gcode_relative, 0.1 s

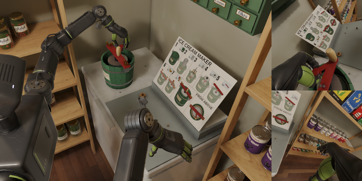R 523 -51 1147, 0 0 -100, 100 0 0, 96, tips 15 -12 123, 21 106 124, 4 106 125, -13 107 122, -28 104 102. L 375 646 1118, 1 0 -100, -98 21 -1, 15, tips 15 -33 124, 21 -60 125, 3 -66 126, -13 -56 122, -28 -58 109. Base. Camera 384 -481 1852, 5 72 -69, 100 -7 0

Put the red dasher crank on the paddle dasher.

T2 G91 G1 X-3.4 Y8.8 Z0.7 A-0.1 B0.3 C-0.9 S1.0
